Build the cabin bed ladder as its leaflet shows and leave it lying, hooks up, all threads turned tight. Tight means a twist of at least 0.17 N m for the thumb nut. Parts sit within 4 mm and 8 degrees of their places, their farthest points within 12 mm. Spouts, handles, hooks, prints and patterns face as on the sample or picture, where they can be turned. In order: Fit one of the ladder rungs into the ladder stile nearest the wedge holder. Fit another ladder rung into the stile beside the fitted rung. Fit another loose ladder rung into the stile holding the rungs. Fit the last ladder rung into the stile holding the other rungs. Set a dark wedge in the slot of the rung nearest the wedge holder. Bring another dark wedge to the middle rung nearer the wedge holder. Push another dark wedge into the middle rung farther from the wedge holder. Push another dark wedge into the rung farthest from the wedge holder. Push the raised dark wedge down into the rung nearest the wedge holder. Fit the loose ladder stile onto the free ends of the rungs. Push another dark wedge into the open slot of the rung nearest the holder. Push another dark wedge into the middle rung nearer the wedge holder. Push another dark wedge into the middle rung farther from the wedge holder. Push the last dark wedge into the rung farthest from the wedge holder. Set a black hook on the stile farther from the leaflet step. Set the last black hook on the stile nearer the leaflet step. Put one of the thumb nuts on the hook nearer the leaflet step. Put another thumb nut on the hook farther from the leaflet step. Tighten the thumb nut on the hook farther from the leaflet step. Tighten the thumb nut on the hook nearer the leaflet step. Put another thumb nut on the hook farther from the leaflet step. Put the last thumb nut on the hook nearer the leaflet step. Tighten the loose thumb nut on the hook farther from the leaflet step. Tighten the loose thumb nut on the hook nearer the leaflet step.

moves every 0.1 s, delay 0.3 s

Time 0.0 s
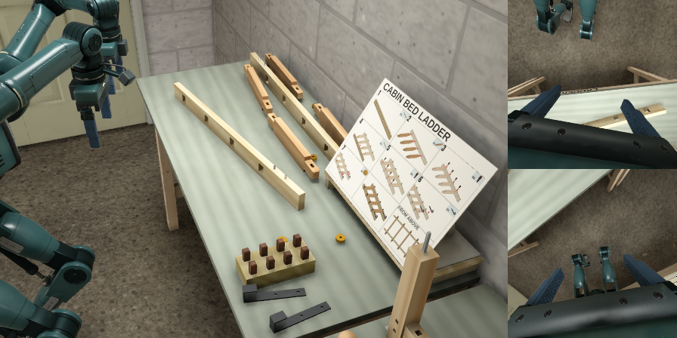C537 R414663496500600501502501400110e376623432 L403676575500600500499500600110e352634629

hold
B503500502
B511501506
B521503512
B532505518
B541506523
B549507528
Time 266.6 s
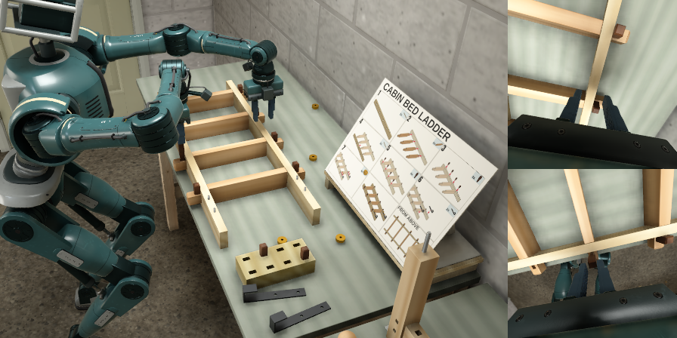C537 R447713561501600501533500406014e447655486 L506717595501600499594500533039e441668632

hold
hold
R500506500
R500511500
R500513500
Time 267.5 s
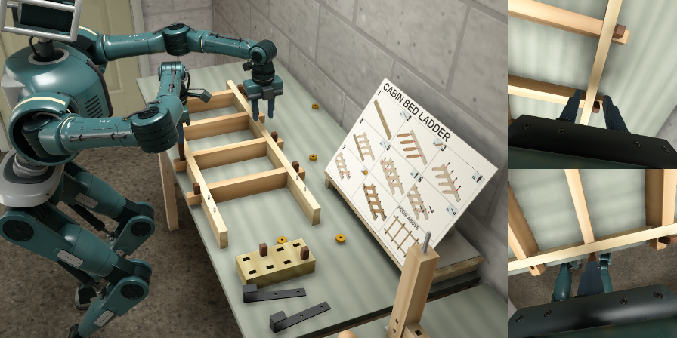C537 R447715561502600501534500406000e447656486 L506717595501600499594499534039e441668632

R500529498
R500529498
R500527498
R499523499
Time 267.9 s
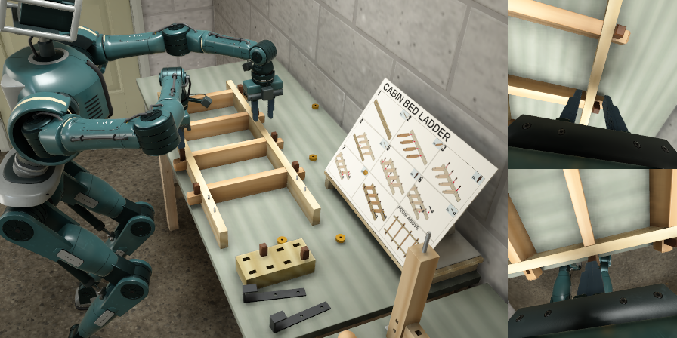C537 R447720561502600501534500406000e448658486 L506717595501600499594499534039e441668632

hold
hold
hold
hold
R499509499
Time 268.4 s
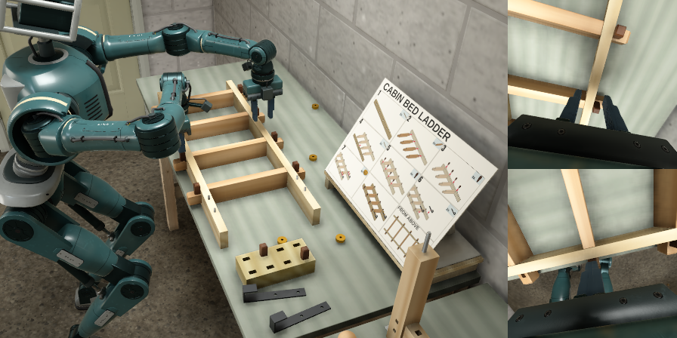C537 R447723561502600501534500406000e448660486 L506717595501600499594499534039e441668632

R499498499500500502531
R499488499500500501500e497490499
R500480499
R500486500
hold
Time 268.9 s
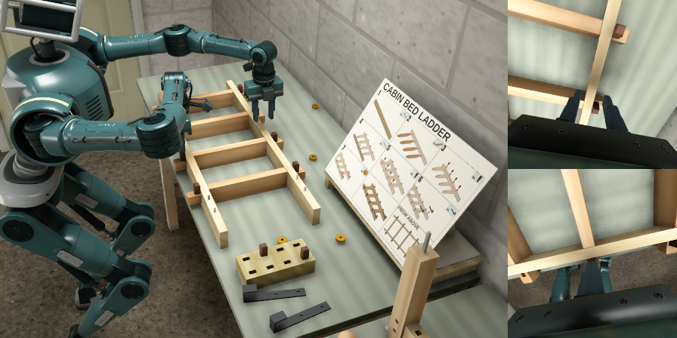C537 R447722561500600500534500406002e448660486 L507717595501600499594500534039e441668632

hold
hold
R506499491
R513498480
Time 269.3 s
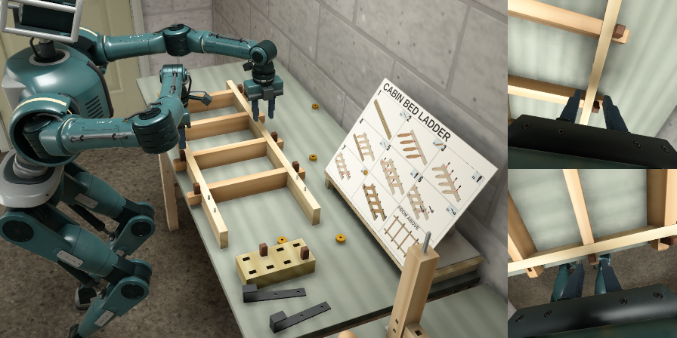C537 R447717561500600500534500406031e447657486 L506717595501600499594500534039e441668632

R519498468
R524499460
R526499457
R527499457
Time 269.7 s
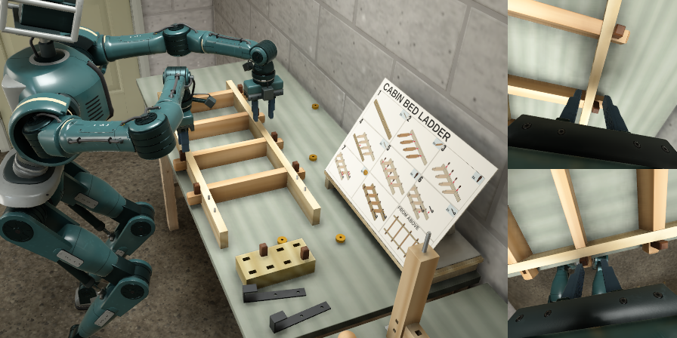C537 R451716555500600500534500406031e446657482 L506717595501600499594500534039e441668632

R527500457e481504472
R527500456
R527499456
R527500456
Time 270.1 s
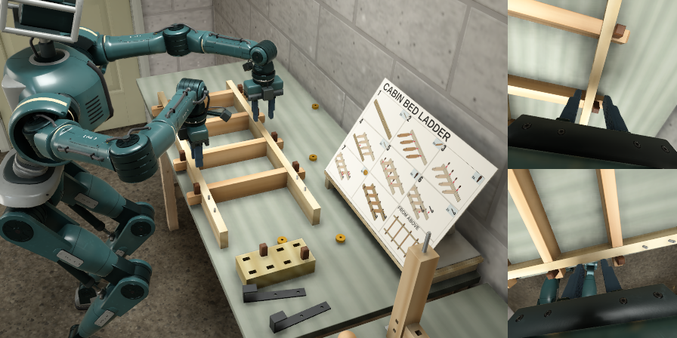C537 R462716536500600501534500406031e438661466 L506717595501600499594500534039e441668632

R527500457
R526499457
R527499457e490500491
R527500457
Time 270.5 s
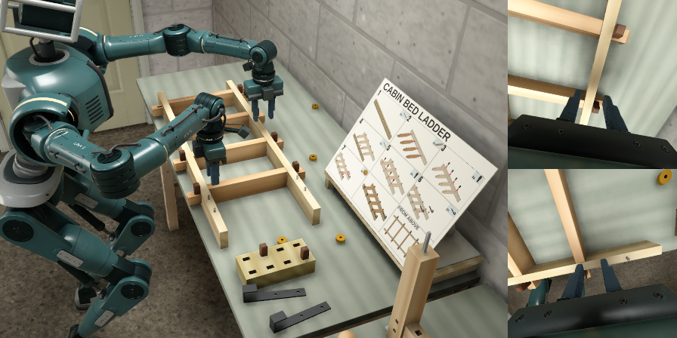C537 R474716516500600501534501406031e430664457 L506717595501600499594500534039e441668632

R527500457
R527500457
R527499456
R527499456
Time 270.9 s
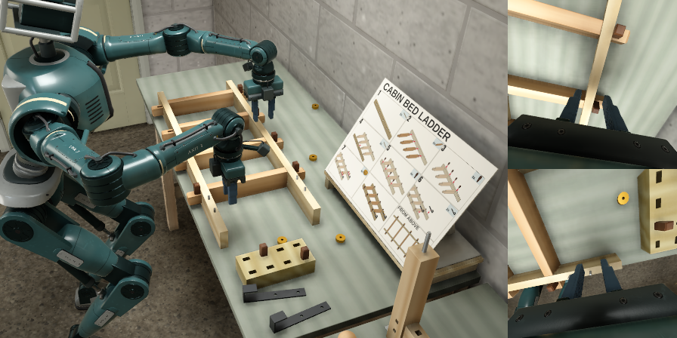C537 R486715497500600501534501406031e426665452 L506717595501600499594500534039e441668632

R526500458
R525502461499499499500e510498509
R519506471
R512508482
